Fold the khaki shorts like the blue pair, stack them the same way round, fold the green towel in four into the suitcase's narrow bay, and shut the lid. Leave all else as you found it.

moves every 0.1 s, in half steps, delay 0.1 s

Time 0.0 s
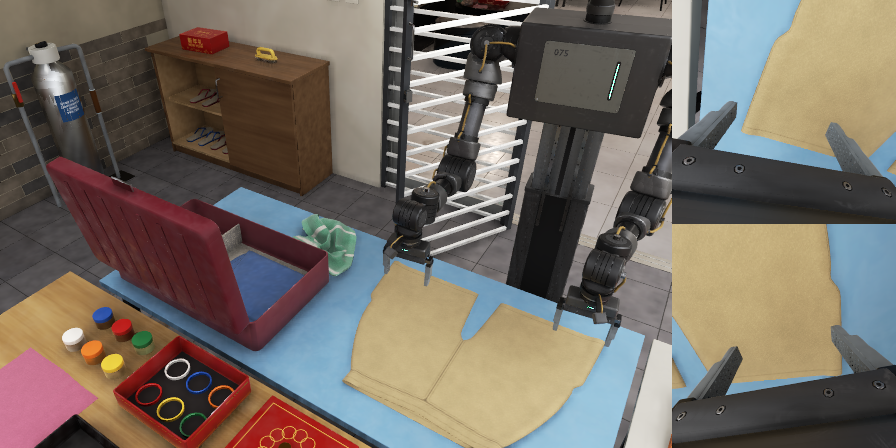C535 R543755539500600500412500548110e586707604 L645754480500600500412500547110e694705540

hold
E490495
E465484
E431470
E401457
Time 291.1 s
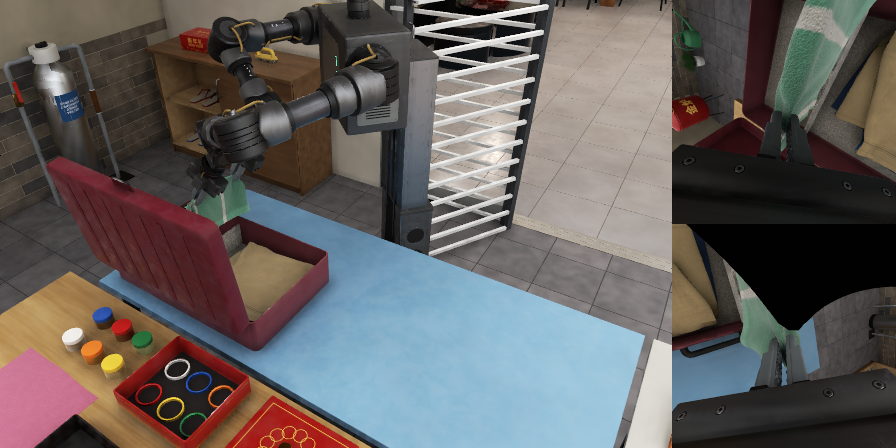C535 R414713616451586516428450547007e420613639 L391713583451585516572551453008e445629517

hold
hold
R486500499 L486500499
R470500496 L470500497
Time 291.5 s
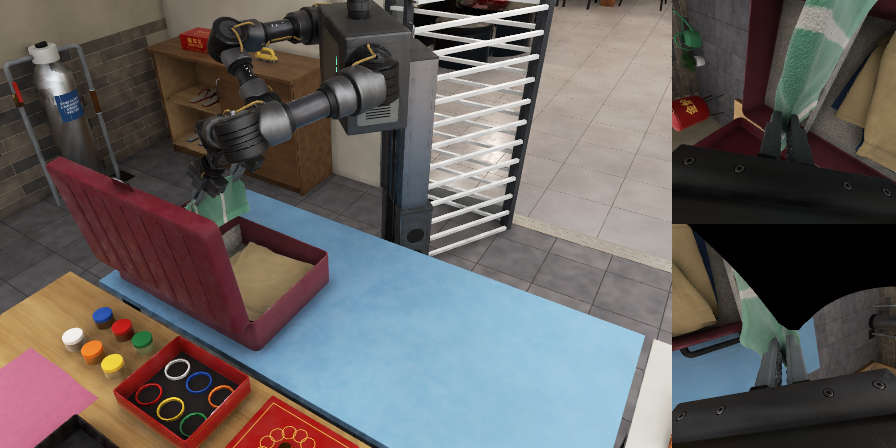C535 R413713616451586516428450547007e420613639 L391713583451585516572551453008e445629517

R454502494500502500500 L454502494
R446506492 L446506494
R442510492500502500500 L442508493500502500500
R444510492 L444510494
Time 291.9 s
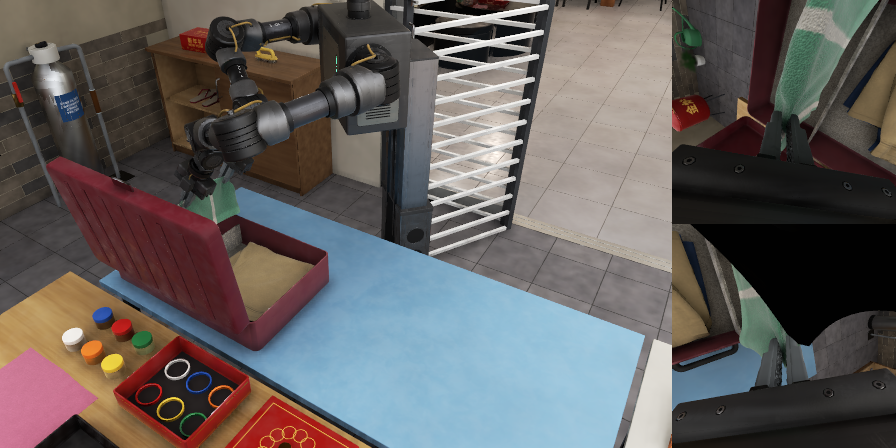C535 R401715614452586517428450548007e418614642 L379714582451586516572550453008e443630520

R448512493500502500500 L450512495
R452514494 L454514496498502502500
R456516496500502500500 L458516497
R458518497 L460518497
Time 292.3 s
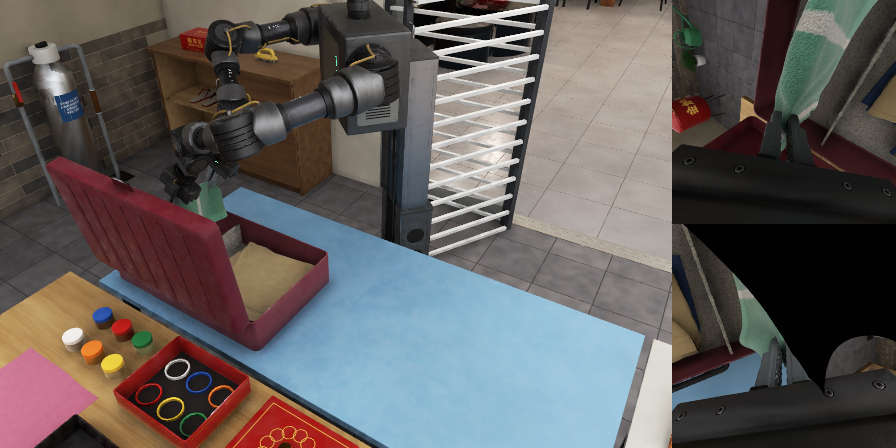C535 R392718613452586518428450548007e416617644 L369718581451586516572550452008e440632525

R463520500e494530511 L463520500500502500500e488508526
R467524501500502500500e494534511 L469522501e494502517
R471530502 L473528502e490518526
R475536501502502500500e502542500 L475538501500500502500e494530525
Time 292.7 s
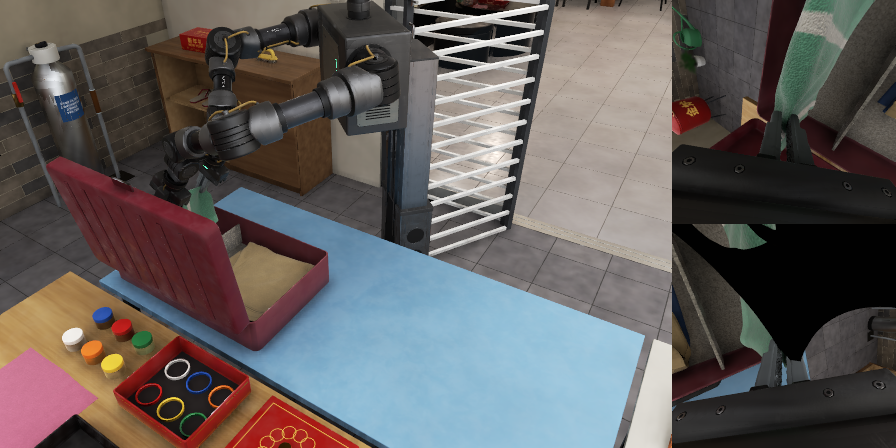C535 R385723613453586518428450548007e415623646 L363723581451586517572550451008e438635531

R477544501e504552501 L477546501500498502500
R479550502e503562507 L482550500
R479552504502500502500e504564509 L481552504
R477550509e507562504 L480552506502500502500
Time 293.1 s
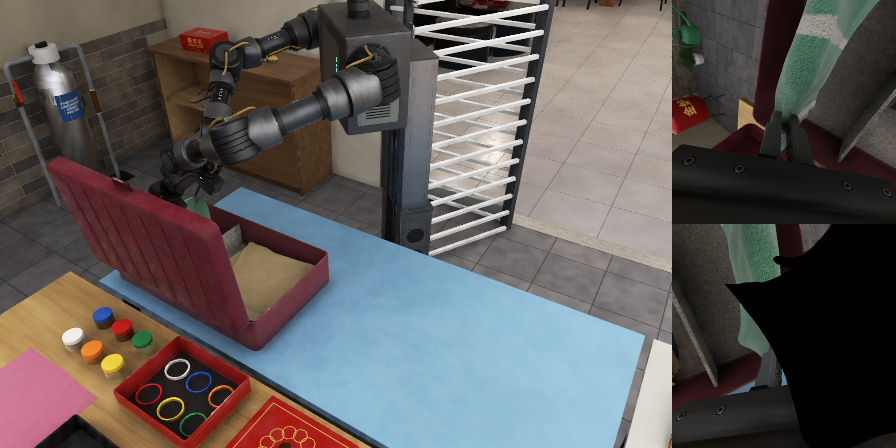C535 R380734614452586520428449547007e416635647 L358734581451585516572551452008e437642537

R475544513505500505500e511554505 L479542512505498507500
R471538520508498510500e514552503 L477536513506496511500
R468532524509496514500e511550506 L475532519507496516500
R463520527509494516500e506540511 L471522522509494516500
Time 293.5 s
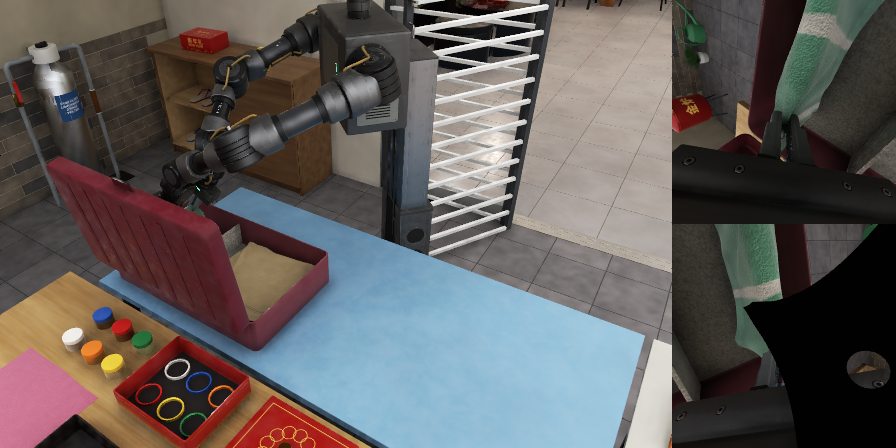C535 R375740617448582523430443544007e418646648 L354740584445581518570557456008e438651543

R466514525506494511500e497530522 L473514523506494511500
R468508524503494507500e490518528 L473506519503494505500
R475504519500496502500e488512528 L480504516502496502500
R481502514500496502500e489506522 L487502512500496502500
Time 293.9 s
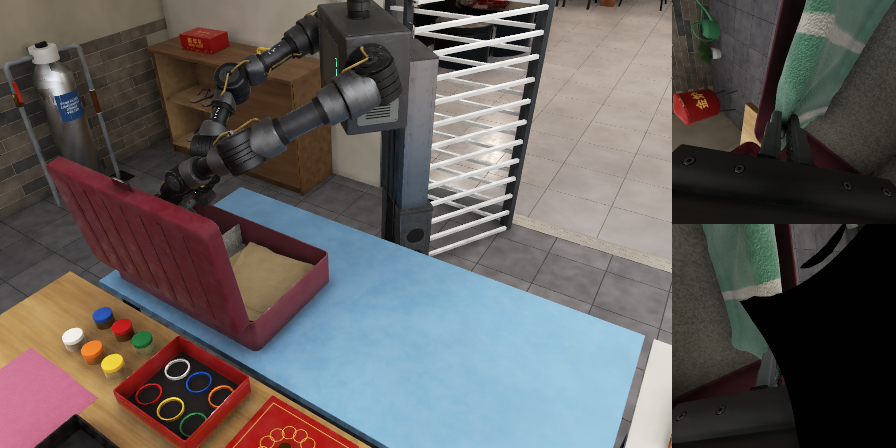C535 R369743622443579523431439539007e417650653 L349743588441578518569561461008e438655550

R490500506 L493498505
hold
hold
R500498500
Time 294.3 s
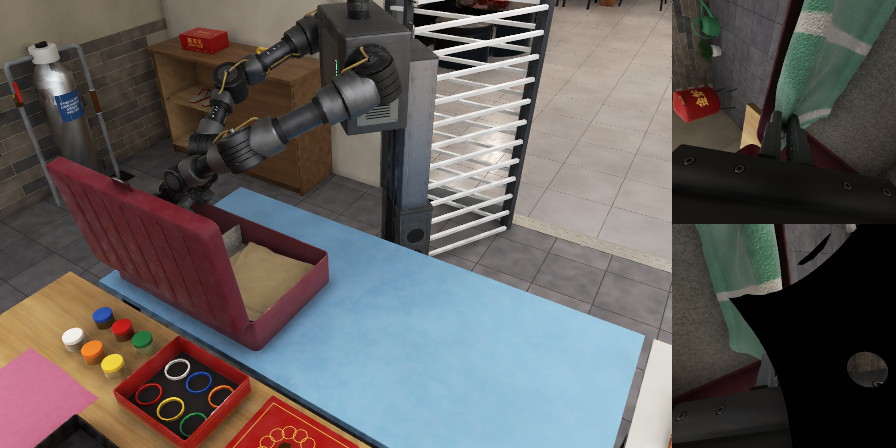C535 R367743623442579522431439539007e416650655 L348743588440578517569561461008e437655552

hold
hold
hold
hold
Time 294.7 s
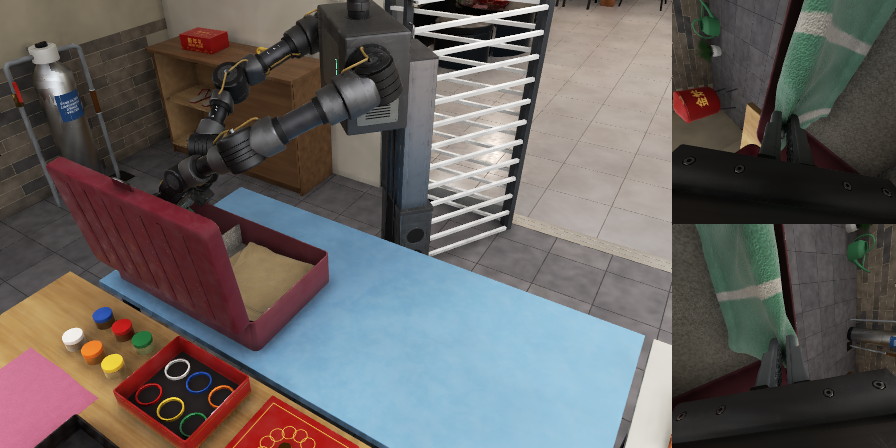C535 R367743623442579522431439539007e416650655 L348743588440578517569561461008e437655552

hold
hold
hold
L500500502502500500500
